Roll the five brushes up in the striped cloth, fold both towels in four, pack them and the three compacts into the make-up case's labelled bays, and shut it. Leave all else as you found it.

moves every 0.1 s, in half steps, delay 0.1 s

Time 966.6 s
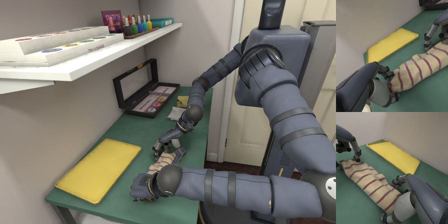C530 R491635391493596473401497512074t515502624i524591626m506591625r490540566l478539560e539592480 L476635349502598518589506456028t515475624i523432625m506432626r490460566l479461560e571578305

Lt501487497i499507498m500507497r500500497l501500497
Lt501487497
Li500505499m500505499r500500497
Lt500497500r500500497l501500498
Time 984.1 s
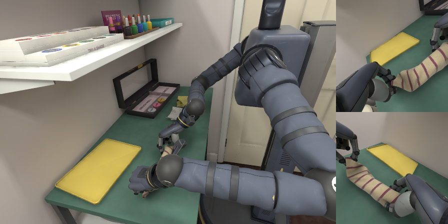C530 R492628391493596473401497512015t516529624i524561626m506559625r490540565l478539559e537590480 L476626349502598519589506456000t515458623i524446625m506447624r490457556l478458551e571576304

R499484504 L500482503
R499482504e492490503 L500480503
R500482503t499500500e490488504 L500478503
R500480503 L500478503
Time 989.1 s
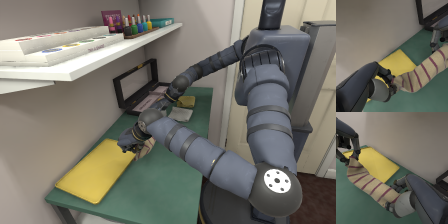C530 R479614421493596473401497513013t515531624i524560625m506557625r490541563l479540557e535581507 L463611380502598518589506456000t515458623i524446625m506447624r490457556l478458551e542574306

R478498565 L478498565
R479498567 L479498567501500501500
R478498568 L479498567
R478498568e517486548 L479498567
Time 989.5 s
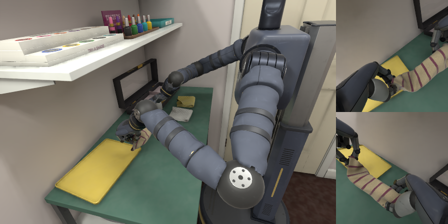C530 R475614435494596473401497512013t515531624i524560625m506557625r490541563l479540557e539580517 L458611394502598518589506456000t515458623i524446625m506447624r490457556l478458551e531581315

R479498567e519484547 L481498568
R481498568 L481498568
R481498568 L481498568
R483500568 L482498567
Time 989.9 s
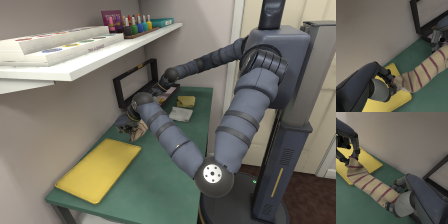C530 R470614450493596473401497512013t515531624i524560625m506557625r490541563l479540557e543577527 L453611409502598519589506456000t515458623i524446625m506447624r490457556l478458551e521589328

R483500568 L483498568
R483498568 L483498568
R483498568 L485498567
R485498567e521484532 L485498567
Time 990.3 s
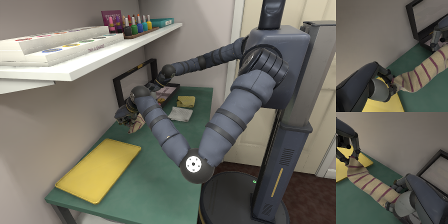C530 R466614464494596473401497512013t515531624i524560625m506557625r490541563l479540557e548576535 L450611423502598519589506456000t515458623i524446625m506447624r490457556l478458551e513594341

R486498568e521484532 L486500568
R488500569e523486531 L489500568
R489500568 L489498568
R490498567 L489498568
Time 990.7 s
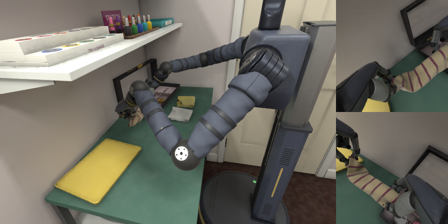C530 R463614479494596473401497512013t515531624i524560625m506557625r490541563l479540557e553573541 L447611438502598518589506456000t515458623i524446625m506447624r490457556l478458551e507596355

R492498568 L492500568
R492500568 L493500567
R492500571 L492498568
R493500569 L493500569
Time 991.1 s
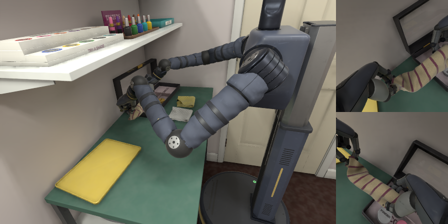C530 R461614493494596473401497512013t515531624i524560625m506557625r490541563l479540557e558571546 L445611452502598518589506456000t515458623i524446625m506447624r490457556l478458551e503596368

R493500569 L495500571
R496500569 L496500569
R496500569e517486517 L498500568
R499502569 L500502568
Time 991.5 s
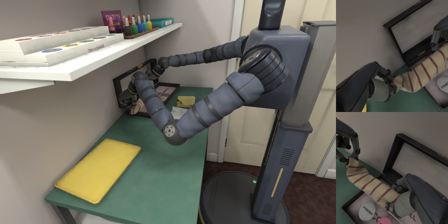C530 R460614510494596473401497512013t515531624i524560625m506557625r490541563l479540557e563569551 L443611469502598518589506456000t515458623i524446625m506447624r490457556l478458551e501594385

R499502566 L499500566
R502502564 L502502564
R503502559 L502502561
R505504555 L503504557
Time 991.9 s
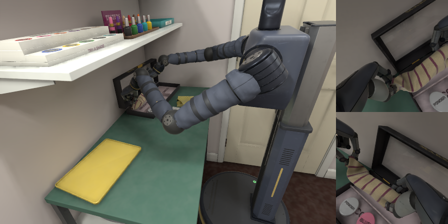C530 R460614523494596473401497512013t515531624i524560625m506557625r490541563l479540557e565568553 L443611482502598518589506456000t515458623i524446625m506447624r490457556l478458551e500591394

R504506549 L504504549
R504506544 L506506545
R504506541 L504506538
R504506535 L504506533
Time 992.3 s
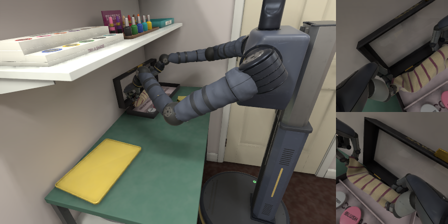C530 R461616534494596473401497512013t515531624i524560625m506557625r490541563l479540557e567568554 L444612493502598518589506456000t515458623i524446625m506447624r490457556l478458551e501589404

R504506527 L504506527e502488518
R504504518 L504504521e497486511
R503504514 L501502513e494488506
R501502507 L501502507e493490501
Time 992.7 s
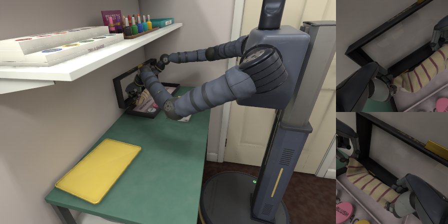C530 R461617540494596473401497512013t515531624i524560625m506557625r490541563l479540557e569568554 L445614499502598518589507456000t515458623i524446625m506447624r490457556l478458551e502586408

R500500503 Le494494497
L500500500
hold
hold
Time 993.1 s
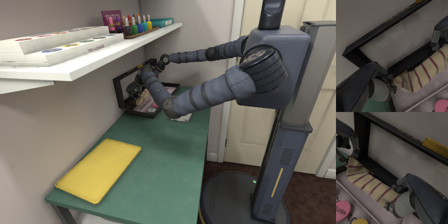C530 R462617541494596473401497513013t515531624i524560625m506557625r490541563l479540557e569568554 L445614500502598519589507456000t515458623i524446625m506447624r490457556l478458551e501585408

hold
hold
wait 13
R501504499 L501504499
R503508497 L501508499
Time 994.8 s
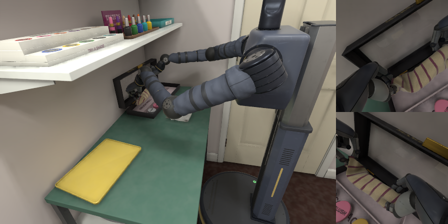C530 R462618541493596473401497513013t515531624i524560625m506557625r490541563l479540557e569568554 L445615500502598519589507456000t515458623i524446625m506447624r490457556l478458551e501585408

R503510497 L503512500
R503508500 L503510500
R503508500 L504510499
R503508500 L503510497
